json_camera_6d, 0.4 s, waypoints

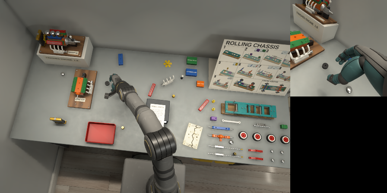R -170 -58 1121, -38 29 88, -12 -96 27, 41, tips 13 14 104, 17 66 105, 4 67 105. Base. Camera 1153, 0 -31 -95
{"arm": {"position": [-0.170, -0.058, 1.121], "rotation": [-0.916, -0.002, -0.400, -0.115, -0.957, 0.267], "gripper": 0.041, "thumb": [0.013, 0.014, 0.104], "index": [0.017, 0.066, 0.105], "middle": [0.004, 0.067, 0.105]}, "base": [0.000, 0.000, 0.000]}

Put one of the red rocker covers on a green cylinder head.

{"arm": {"position": [-0.006, -0.033, 1.112], "rotation": [-0.900, 0.244, -0.361, -0.341, -0.910, 0.235], "gripper": 0.039, "thumb": [0.013, 0.013, 0.105], "index": [0.017, 0.066, 0.105], "middle": [0.004, 0.065, 0.105]}, "base": [0.000, 0.000, 0.000]}
